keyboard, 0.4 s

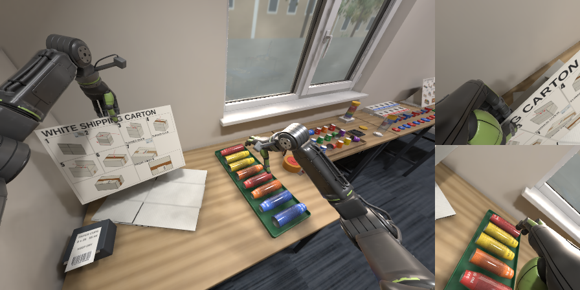R 168 431 452, -2 100 6, -34 -6 94, 96, tips 15 -36 106, 21 129 107, 4 130 108, -13 131 105, -31 125 83. L -378 260 485, 11 96 -26, 37 -29 -89, 0, tips 15 -38 122, 21 -51 125, 3 -49 124, -13 -47 121, -27 -48 109. Base. Head -5 38. Camera 668, 0 62 79, 100 0 0

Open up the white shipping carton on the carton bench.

R> d2 r1 s2 L> d2 r2 s3 thumb 0 0 1 index 0 2 -1 B 1 1 0.0
